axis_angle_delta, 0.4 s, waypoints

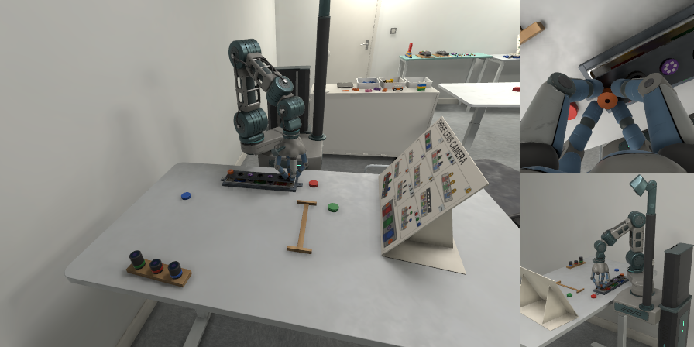R 330 79 53, 0 0 -100, -95 -30 0, 22, tips 0 -20 157, 20 0 158, 0 21 158, -21 0 158. Base. Camera 1165 189 568, -82 -23 -52, -23 97 -7

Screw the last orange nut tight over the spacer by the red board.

position: 0.0 0.0 0.0; rotation: 0.00 0.00 -1.00 49.3; gripper: 0.4; thumb: 0.0 0.8 -0.5; index: -1.5 0.0 -0.8; middle: 0.0 -1.5 -0.8; ring: 1.4 0.0 -0.7
base: 0.0 0.0 0.0
